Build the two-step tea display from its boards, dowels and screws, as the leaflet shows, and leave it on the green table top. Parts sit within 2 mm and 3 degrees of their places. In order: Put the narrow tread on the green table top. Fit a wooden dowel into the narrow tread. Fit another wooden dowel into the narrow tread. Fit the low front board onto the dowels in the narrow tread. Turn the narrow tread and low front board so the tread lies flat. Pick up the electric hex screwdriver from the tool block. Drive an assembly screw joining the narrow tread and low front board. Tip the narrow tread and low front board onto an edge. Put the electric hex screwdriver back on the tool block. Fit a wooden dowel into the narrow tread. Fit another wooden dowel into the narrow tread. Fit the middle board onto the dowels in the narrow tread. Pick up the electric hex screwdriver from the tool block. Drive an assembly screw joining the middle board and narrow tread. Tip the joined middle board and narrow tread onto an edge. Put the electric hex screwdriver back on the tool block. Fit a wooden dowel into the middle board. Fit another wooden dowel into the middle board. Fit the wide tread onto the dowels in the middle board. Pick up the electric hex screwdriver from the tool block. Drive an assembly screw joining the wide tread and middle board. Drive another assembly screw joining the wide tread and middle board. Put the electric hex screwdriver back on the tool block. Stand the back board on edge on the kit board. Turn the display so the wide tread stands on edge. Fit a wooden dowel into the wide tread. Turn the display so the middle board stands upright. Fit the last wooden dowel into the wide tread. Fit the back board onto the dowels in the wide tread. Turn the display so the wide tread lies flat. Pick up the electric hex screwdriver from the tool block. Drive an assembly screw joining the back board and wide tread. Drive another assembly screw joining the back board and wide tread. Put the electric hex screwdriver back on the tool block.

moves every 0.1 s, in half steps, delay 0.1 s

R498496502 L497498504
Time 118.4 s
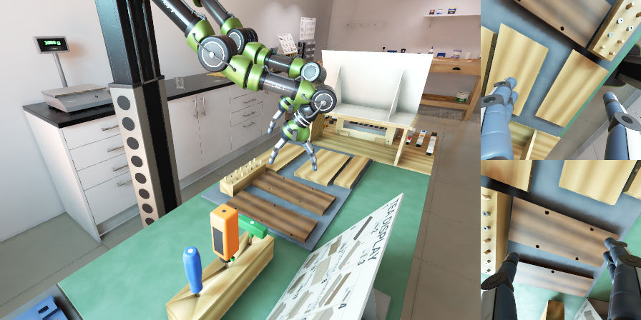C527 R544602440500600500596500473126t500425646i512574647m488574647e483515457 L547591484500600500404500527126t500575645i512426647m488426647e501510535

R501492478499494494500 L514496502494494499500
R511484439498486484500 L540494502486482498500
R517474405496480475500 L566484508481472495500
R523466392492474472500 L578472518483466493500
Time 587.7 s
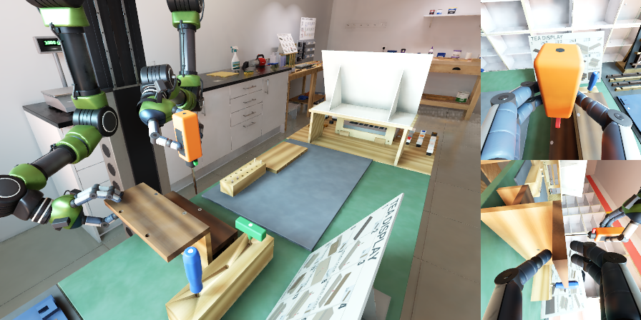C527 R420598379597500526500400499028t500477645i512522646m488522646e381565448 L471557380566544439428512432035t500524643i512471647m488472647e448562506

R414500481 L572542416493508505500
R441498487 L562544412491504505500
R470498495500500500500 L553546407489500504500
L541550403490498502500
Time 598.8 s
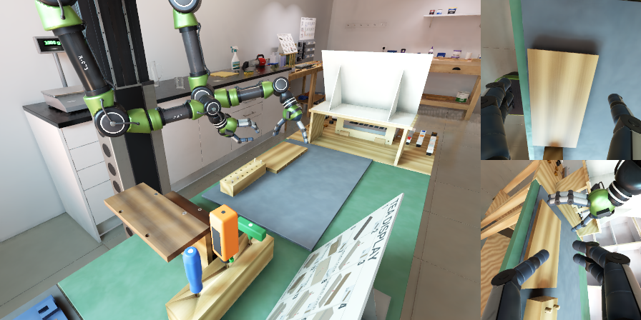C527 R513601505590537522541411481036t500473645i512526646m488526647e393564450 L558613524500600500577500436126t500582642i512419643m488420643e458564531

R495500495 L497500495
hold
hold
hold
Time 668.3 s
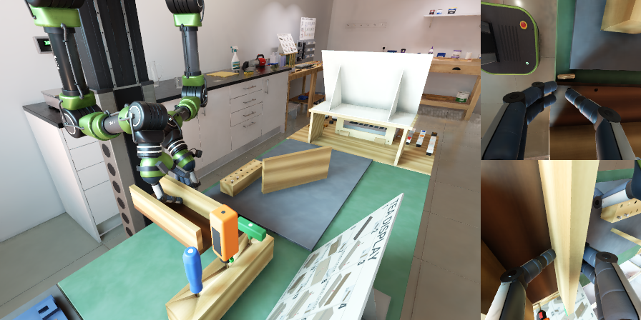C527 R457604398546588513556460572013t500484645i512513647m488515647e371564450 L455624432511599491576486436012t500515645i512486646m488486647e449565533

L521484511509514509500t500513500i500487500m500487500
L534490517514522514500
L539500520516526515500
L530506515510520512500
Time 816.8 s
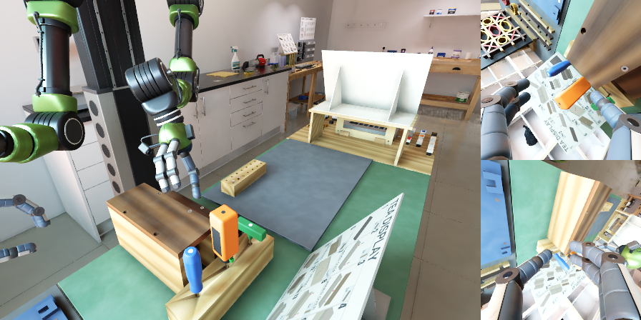C527 R409576331565566538516439578026t500478645i512521647m488521647e379557405 L472570356524562425522572566084t500551645i512449647m488449647e451543470

L526486490468476521500t500489500i500511500m500512500
L524488491468476523500t500495500i500504500m500505500
L522490491470476524500t500497500i500505500m500505500
L521492493470476526500t500496500
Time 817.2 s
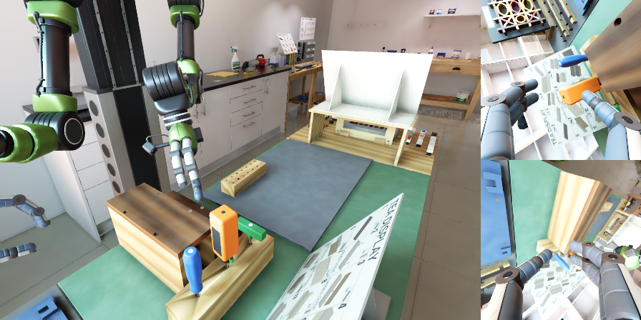C527 R409576331565566538516439578026t500478645i512521647m488521647e379557405 L476568353528551419504584554066t500541645i512457647m488458647e453545473

L521494493472476526500t500486498i500511499m500510499
L519496495472476526500t500496500i500503500m500503500
L517496495472474526500t500504500i500499500m500499500
L515496496474474526500
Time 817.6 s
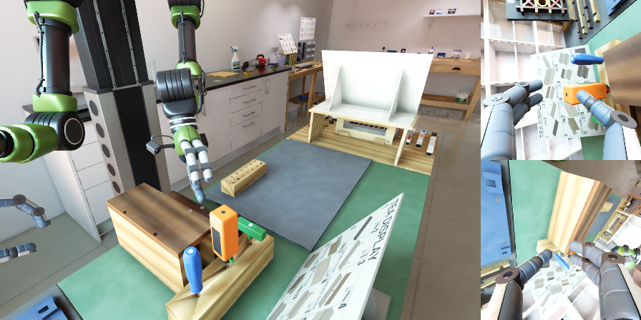C527 R409576331565566538516439578026t500478645i512521647m488521647e379557405 L480567351533542415482591538052t500534645i512464647m488464646e455547476

L515498496473474528500i500498500
L512500498475476529500
L512500498475476529500
L512500498475476529500
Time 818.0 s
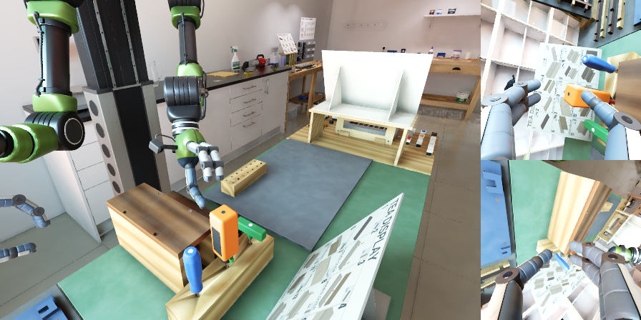C527 R409576331565566538516439578026t500478645i512521647m488521647e379557405 L483567350540535415462590519061t500540645i512461647m488462646e456549478

L510502498475476531500
L510506500477476531500
L508506501477476531500
L506506503477476531500
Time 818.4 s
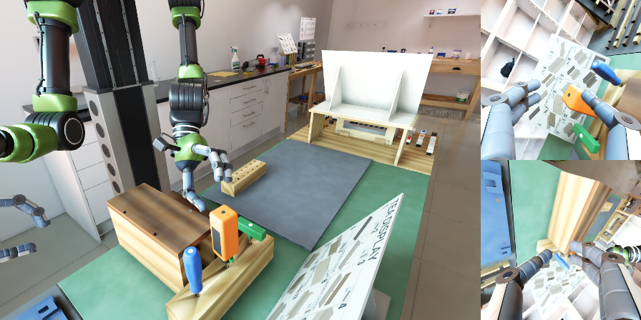C527 R409576331565566538516439578026t500478645i512521647m488521647e379557405 L485568349547531417444582498061t500540645i512461647m488462646e456550480

L503508505477478531500
L501510504477478533500
L501514506479478533500
L499516508479478533500
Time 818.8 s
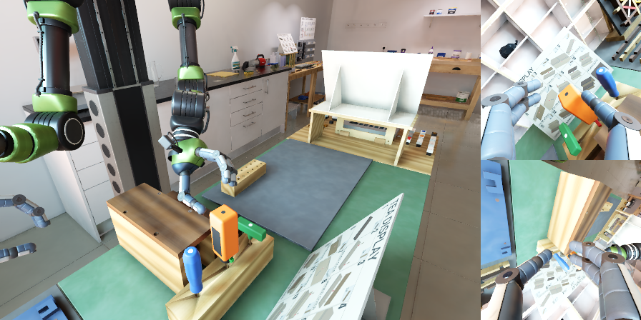C527 R409576331565566538516439578026t500478645i512521647m488521647e379557405 L486570349553529421430568478061t500540645i512461647m488462646e456552482

L497520510479478533500
L494522511479478533500
L492524513479478533500
L490526515479480533500
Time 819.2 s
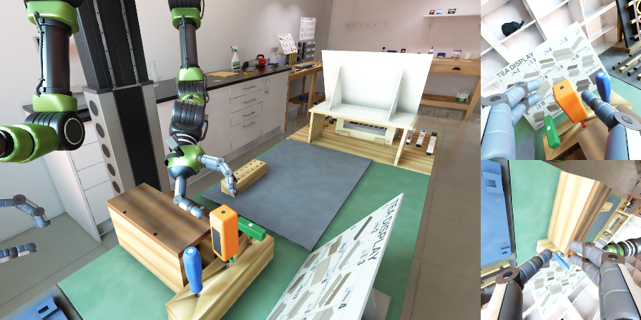C527 R409576331565566538516439578026t500478645i512521647m488521647e379557405 L486574351558531425422548460061t500540645i512461647m488462646e455553485

L487530516478480535500
L485534520478480535500
L483536522478480535500
L480538523478480535500
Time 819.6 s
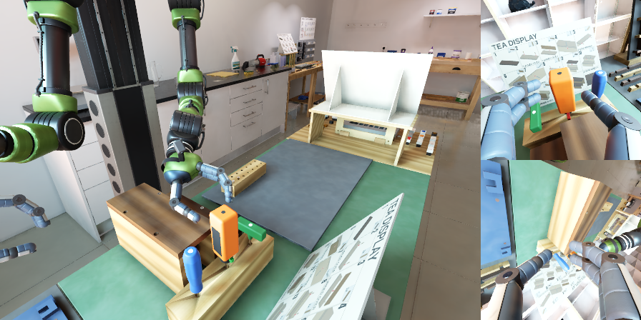C527 R409576331565566538516439578026t500478645i512521647m488521647e379557405 L484580353560535428420524445061t500540645i512461647m488462646e454555489

L480540523478482535500
L483534520484486528500
L490520513491492517500
hold
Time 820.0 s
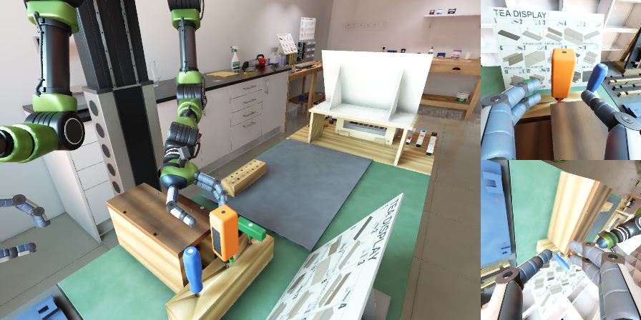C527 R409576331565566538516439578026t500478645i512521647m488521647e379557405 L480587357560539430424501435061t500540645i512461647m488462646e452557493

hold
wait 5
L499498504
L499496506
hold
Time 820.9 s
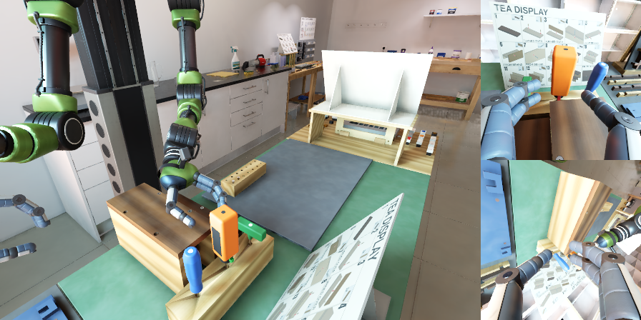C527 R409576331565566538516439578026t500478645i512521647m488521647e379557405 L480587357560539431424500435061t500540645i512461647m488462646e452557493

hold
hold
L515508480502494498500
L531518458505490497500
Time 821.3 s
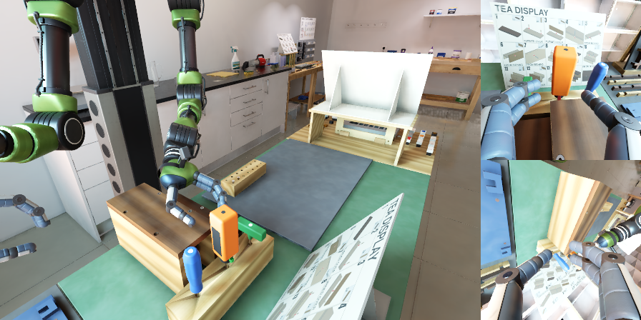C527 R409576331565566538516439578026t500478645i512521647m488521647e379557405 L480587357560539431425500434061t500540645i512461647m488462646e452558494

L536520451505490497500
L534520461
L531518470
L528516474
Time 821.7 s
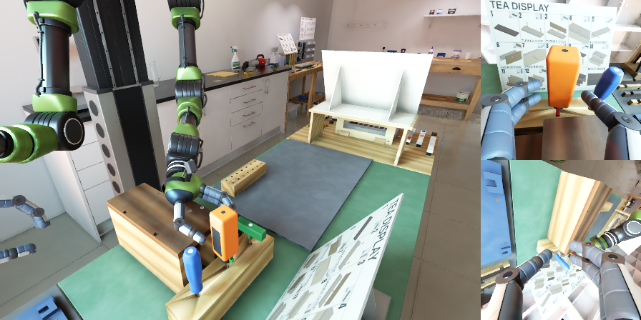C527 R409577331564566538516439578026t500478645i512521647m488521647e379557405 L487591348564540435428503431061t500540645i512461647m488462646e454551481

L519510485
hold
hold
Lt500496500i500504500m500504500
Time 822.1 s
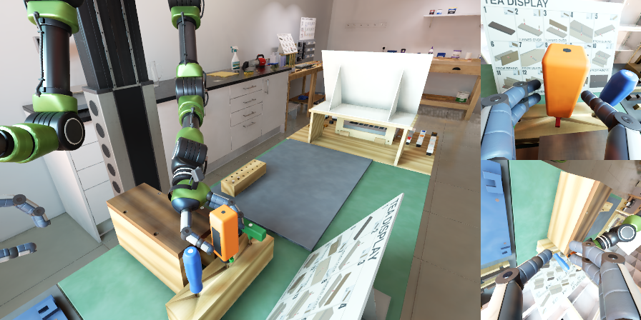C527 R409576331565566538516439578026t500478645i512521647m488521647e379557405 L490593346564540435428503431061t500540645i512461647m488462646e455549478

Lt500488500i500512500m500512500
Lt500488500i500512500m500512500
Lt500488500i500512500m500512500
Lt500496499i500504499m500503499
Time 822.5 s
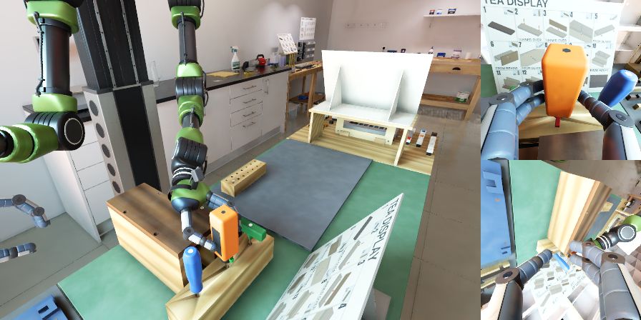C527 R409576331565566538516439578026t500478645i512521647m488521647e379557405 L490593346564540435428503431041t500529645i512471647m488472647e456549478

Lt500482494i500514496m500514496
Lt500466484i500527490m500527490
Lt500458476i500535485m500535485
Lt500460478
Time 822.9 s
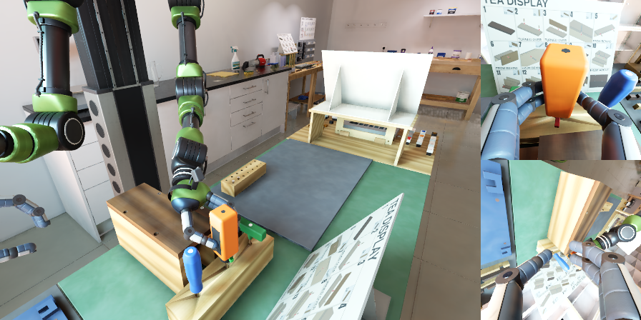C527 R409576331565566538516439578026t500478645i512521647m488521647e379557405 L490593346564540435428503431035t500526644i512473646m488473646e455549478

Lt500460478i500536484m500537484
hold
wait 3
R520500540488490500500 L500464502
R541502575475480502500 L500430502
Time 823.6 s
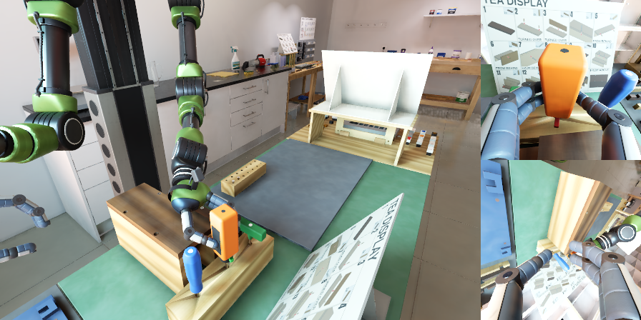C527 R410577332564567538515441579026t500478645i512521647m488521647e379558407 L490592345564540435428503431035t500525643i512473646m488473646e455549478

R557500604465474503500 L500404502
R558494610463474504500 L499400506
R554488609463476504500 L499400520
R550484607463478506500 L500400536498502500500
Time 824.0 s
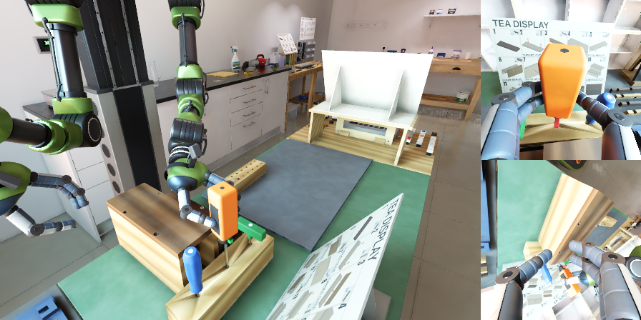C527 R420576351556577531503460592026t500478645i512521647m488521647e382564427 L490575346564540435428503431035t500525643i512473646m488473646e455551481

R549480603464478509500 L504406563498504500500
R547480602464476509500 L507412586498506500500
R544482598466474511500 L508420606500508500500
R541488591466474511500 L509430615500508500500
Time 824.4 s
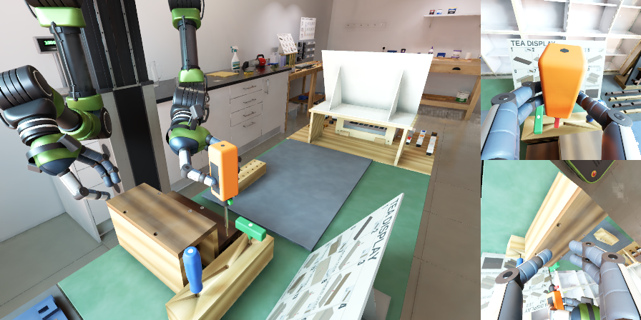C527 R428574366548585521493480598026t500478645i512521647m488521647e381565442 L490561357562540433426502433035t500525643i512473646m488473646e455555488

R536492584468474511500 L507444623498508500500
R533498578468474511500 L509458625498508500500
R531504572468472509500 L509472629498508500500
R530510567468470509500 L510482631498508500500
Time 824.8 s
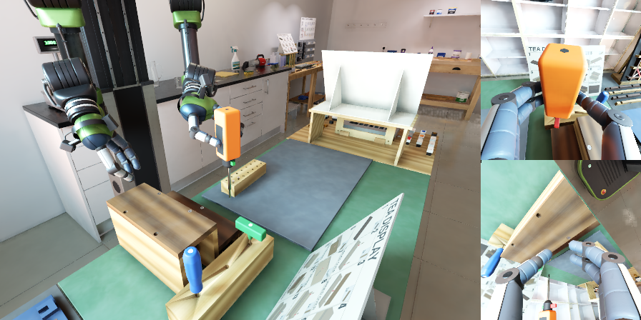C527 R435573382538592508475501597026t500478645i512521647m488521647e371563460 L492551381558540429422502438035t500525643i512473646m488473646e454563509

R529514563468470509500 L510494633498508500500
R525520561469470507500 L510502633500510500500
R524526556467470507500 L510514633500510500500
R522530552467470505500 L510522631500508500500
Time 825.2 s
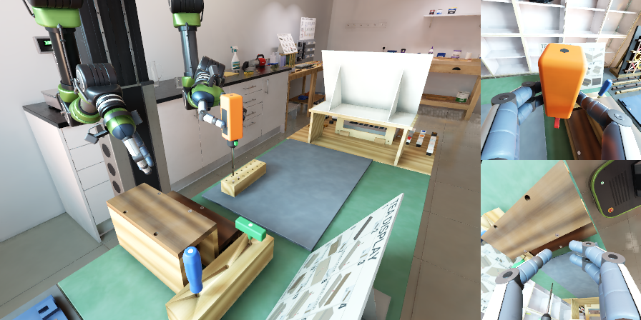C527 R439576391532595498459516590026t500478645i512521647m488521647e361560465 L493551402554540425419501442035t500525643i512473646m488473646e451565524

R521536546467470505500 L509536627498508500500
R518542543469470503500 L509546623498508500500t500461479i500537483
R516550539469470503500 L506562616498508502500
R515554535467470503500 L507572610500506502500
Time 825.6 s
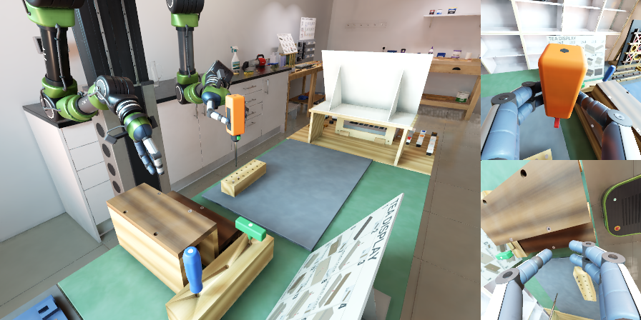C527 R443583399530594484443531576026t500478645i512521647m488521647e346556466 L495557425549539422415501447035t500525643i512473646m488473646e440564544

R512562528467470501500 L507582602500506500500
R510568524465472501500 L506584592500506500500
R507576517465472501500 L505560561
R506580513468472499500
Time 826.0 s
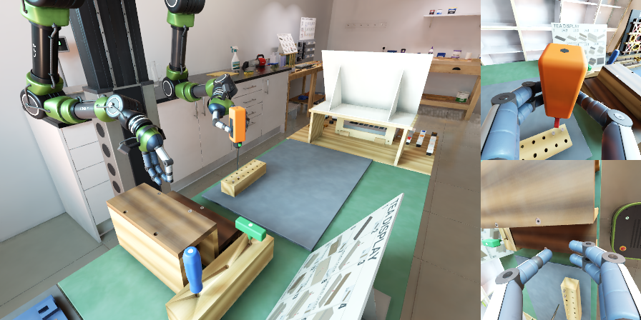C527 R446595404533590470430544556026t500478645i512521647m488521647e335552462 L496572443545539420413500451035t500525643i512473646m488473646e425559553

R503568509478478501500
R501552506488488500500
R499538504
R500532502
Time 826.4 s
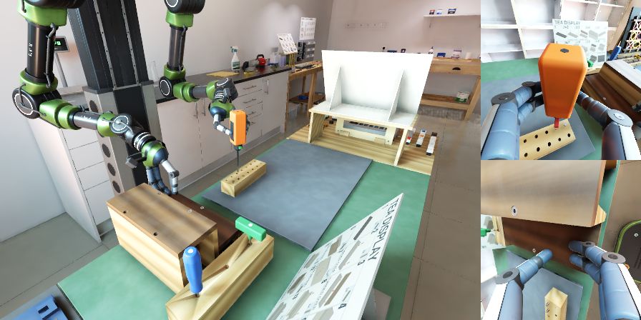C527 R446606405536585462424551541026t500478645i512521647m488521647e332550459 L497574444545539420413500451035t500525643i512473646m488473646e421558553

R500520502
R498512500
Rm500505502
R500506498m500507503
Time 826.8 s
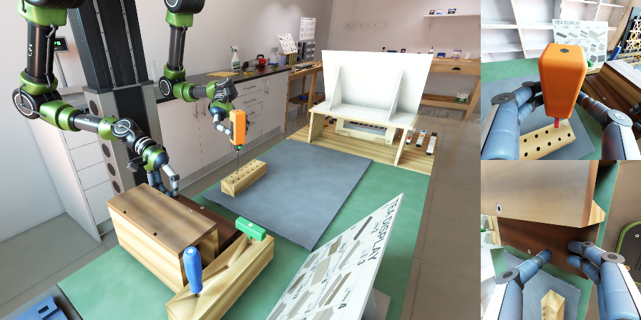C527 R446609405537585462424551540022t500478645i512519646m488515644e332550458 L496574444545539420413500451035t500525643i512473646m488473646e421558553

Rm500509503
Ri500503501m500510503
Rm500511504
Ri500504501m500512504 L500500500
Rm500513504 L502500498
Rm500514504
Ri500504501m500515504
